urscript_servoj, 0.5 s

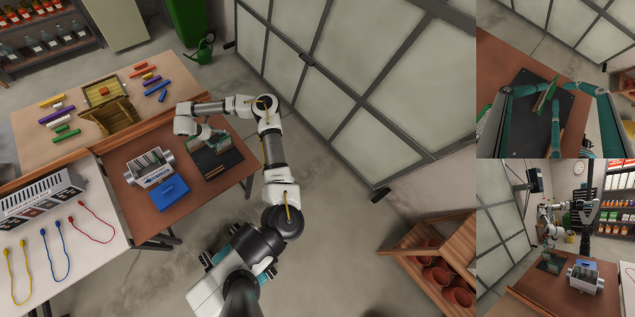R joints 102 41 -114 86 -105 102 50, 546 -365 960, -7 -60 -80, -99 12 0, 36, tips 0 -24 200, 21 12 199, -21 12 199. Torso joints 383. Camera 44 -49 1888, 34 -28 -90, -65 -76 0
servoj([1.7794, 0.7123, -1.9967, 1.5015, -1.8282, 1.7829, 0.8681])
rq_move(202)
set_thumb([0.000, -0.024, 0.200])
set_index([0.021, 0.012, 0.199])
set_middle([-0.021, 0.012, 0.199])
set_torso([0.383])

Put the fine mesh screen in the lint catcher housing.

servoj([1.7367, 0.7031, -2.0037, 1.4877, -1.8483, 1.7492, 0.8866])
